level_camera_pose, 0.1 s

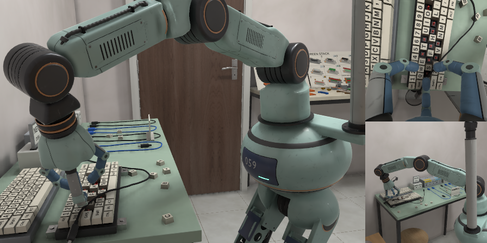R -200 260 545, 3 92 39, 98 5 -19, 33, tips 0 -25 133, 21 12 132, -21 13 133. Base. Camera 1173, -1 23 97, 100 2 0
R450565386503592539598505481033t500500500i500500500m500500500 B500500500

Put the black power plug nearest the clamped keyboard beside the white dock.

R450565386503591541600500492034t500499500i500501500m499499499
